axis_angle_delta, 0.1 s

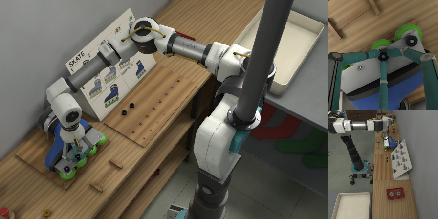R 498 150 95, 0 1 -100, 88 48 0, 16, tips 0 -14 199, 13 7 199, -12 8 199. Base. Camera -178 689 1487, 30 -52 -80, -84 -55 4

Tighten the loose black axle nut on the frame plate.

position: -0.1 0.0 0.0; rotation: 0.00 0.00 -1.00 37.0; gripper: 0.1; thumb: 0.0 0.9 -0.3; index: -1.4 -0.9 -0.6; middle: 1.3 -0.9 -0.5
base: 0.0 0.0 0.0
